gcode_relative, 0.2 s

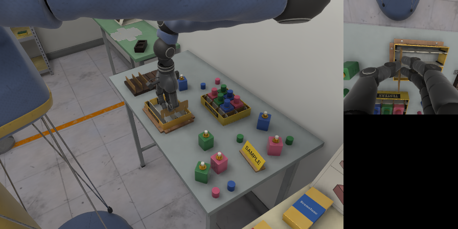R 561 -143 107, 2 7 -100, 27 96 7, 0, tips 0 -10 176, 15 9 177, -15 9 178. Base. Camera 39 -762 748, 50 58 -65, 71 -70 -8

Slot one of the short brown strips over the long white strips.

G91 G1 X-0.4 Y-0.3 Z-5.0
